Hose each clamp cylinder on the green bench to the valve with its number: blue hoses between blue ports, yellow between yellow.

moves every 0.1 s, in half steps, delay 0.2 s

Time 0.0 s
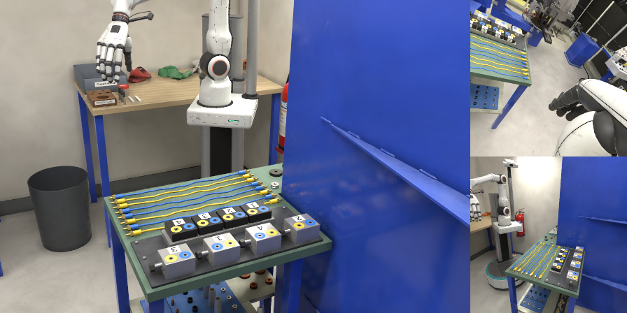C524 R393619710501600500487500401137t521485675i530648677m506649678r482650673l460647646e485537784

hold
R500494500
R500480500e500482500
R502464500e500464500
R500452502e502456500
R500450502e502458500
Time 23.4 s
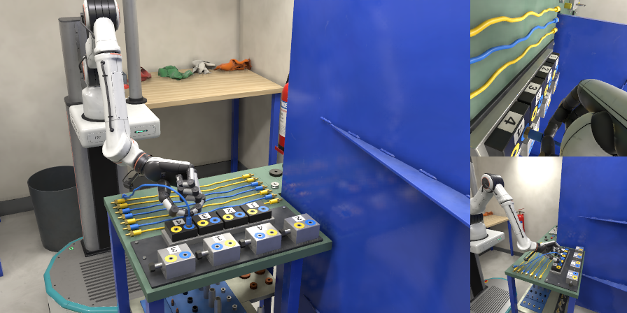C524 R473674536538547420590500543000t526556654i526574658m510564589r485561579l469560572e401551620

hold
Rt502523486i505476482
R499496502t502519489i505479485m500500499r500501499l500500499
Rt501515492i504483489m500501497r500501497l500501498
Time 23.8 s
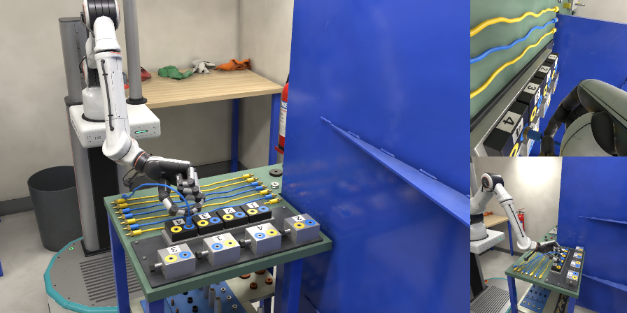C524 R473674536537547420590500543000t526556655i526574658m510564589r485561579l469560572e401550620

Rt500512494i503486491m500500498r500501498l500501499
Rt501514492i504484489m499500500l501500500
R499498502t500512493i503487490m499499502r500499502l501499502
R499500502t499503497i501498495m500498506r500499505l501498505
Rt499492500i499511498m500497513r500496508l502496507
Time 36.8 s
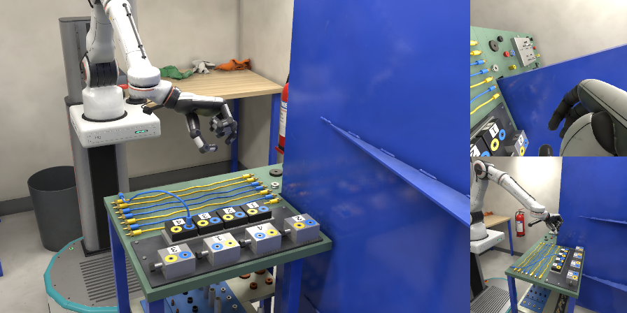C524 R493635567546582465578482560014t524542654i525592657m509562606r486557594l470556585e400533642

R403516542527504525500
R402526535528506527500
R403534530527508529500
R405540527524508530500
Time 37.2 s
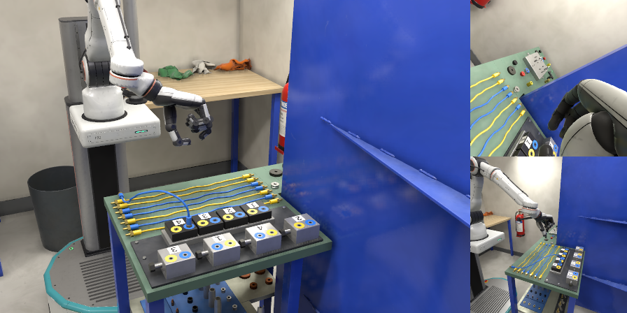C524 R472638577531593481582484554014t524542654i525592657m509562606r486557594l470556585e393528648

R406544525523508529500
R406548520523510529500
R406552520524512530500
R409554520523512529500
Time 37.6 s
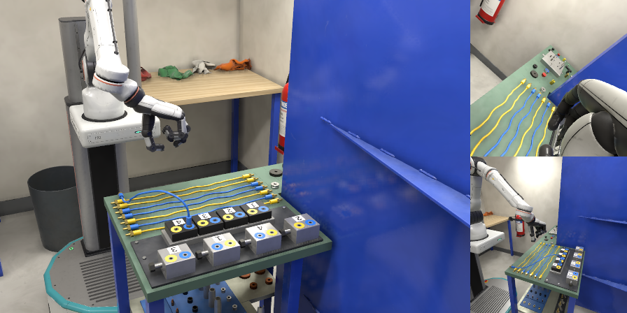C524 R451647584511599497588492547014t524542654i525592657m509562606r486557594l470556585e390528648

R410558518521512528500t500501500
R411562519520512530500
R417568517520512530500
R424576517517512528500
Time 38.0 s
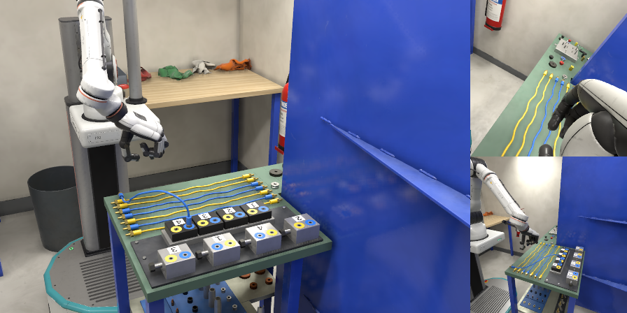C524 R433657588495599512592500539014t524542654i525592657m509562606r486557594l470556585e388531642

R434580516514510524500
R451578514511506518500
R467568509506504510500
R479550509502502505500
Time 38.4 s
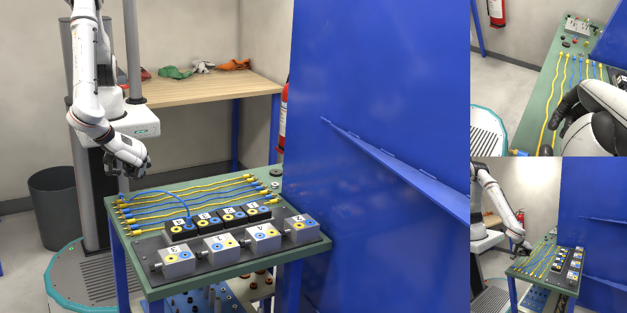C524 R415675593477593528594514531013t524543654i525592657m509562606r486557594l470556585e387537632

R487532507
R495514504
hold
R499498502
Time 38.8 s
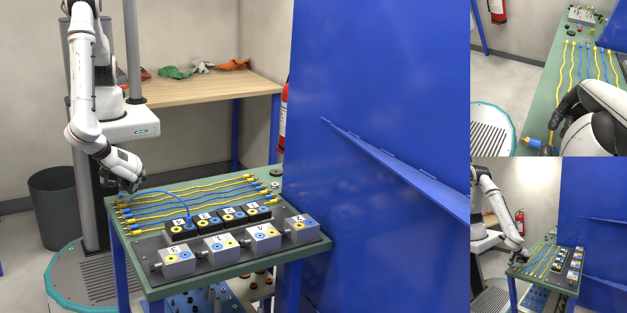C524 R411684595474592531594516530013t524543654i525592657m509562606r486557594l470556585e387542625

hold
R497508505499498497500
R491530516503496486500
R488546521506494478500
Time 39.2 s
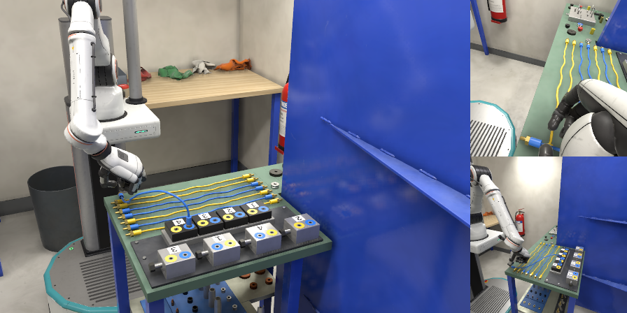C524 R411685595474592530594516531013t524543654i525592657m509562606r486557594l470556585e387542625

R487548518506494478500
R493538512503496483500
R499526506
R505514507499500497500
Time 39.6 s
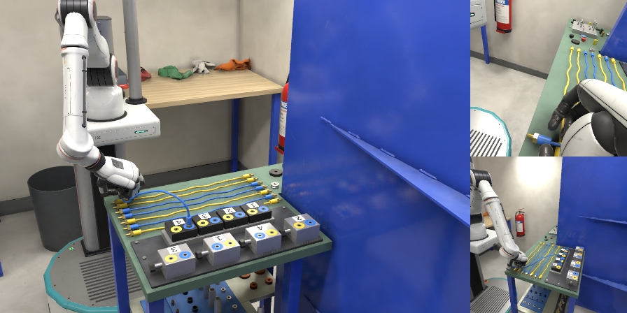C524 R410694598486594532594502535013t524543654i525592657m509562606r486557594l470556585e384548618

R513506510i500499500
R523500513
R531498515
R532498516500504500500i500499499
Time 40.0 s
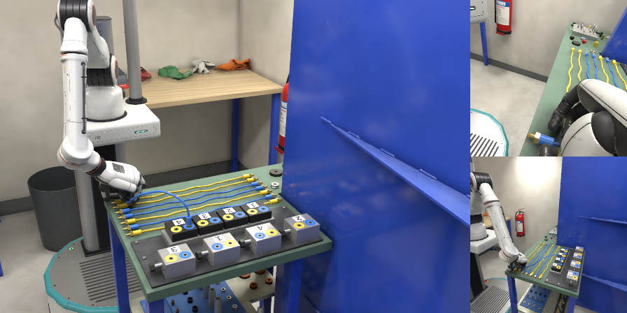C524 R412697600488594532594500535013t524543654i525592657m509562606r486557594l470556585e384551616

R530498517500512500500
R530498517500516500500i500499500
R528496511
R520494505499504497500
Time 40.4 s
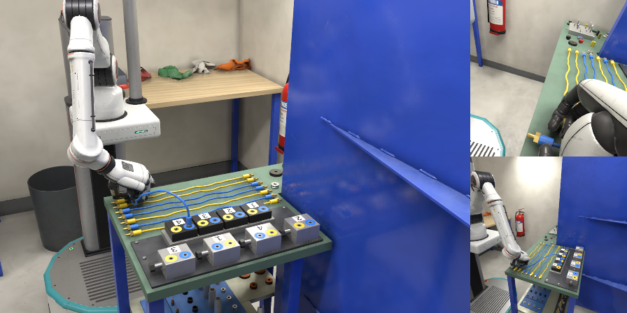C524 R419697603489594533595501530012t524543654i525591656m509562606r486557594l470556585e388549618

R510492490
R499492481
R495494476
R495496484
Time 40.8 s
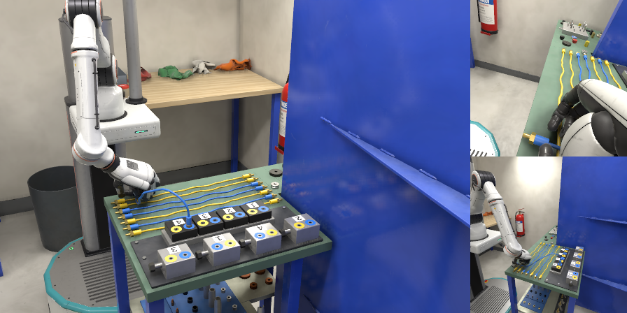C524 R423696602491594533596500527012t524543654i525591657m509562606r486557594l470556585e389548619

R498498492
hold
hold
hold
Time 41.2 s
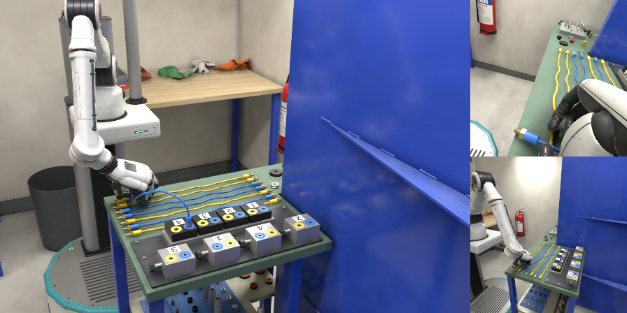C524 R422696599491594533596500527012t524543654i525591657m509562606r486557594l470556585e389549618

hold
hold
hold
R501500503
hold
